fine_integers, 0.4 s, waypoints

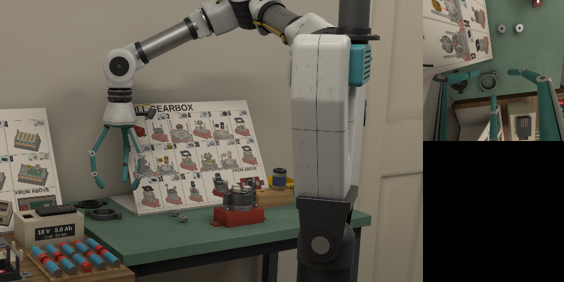R 560 -315 92, -1 -1 -100, -21 98 0, 77, tips 0 -45 200, 39 22 200, -39 23 200. Base. Camera -153 1188 500, 30 -94 -18, -95 -31 4
55975,-31515,9169,3290,-31094,77,7686,0,-4469,19985,3860,2230,19978,-3916,2262,19961,0,0,0

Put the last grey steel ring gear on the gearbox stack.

59940,-30411,5062,1937,-31314,20,7742,0,-4490,19987,3889,2250,19981,-3969,2292,19966,-3,-1,1
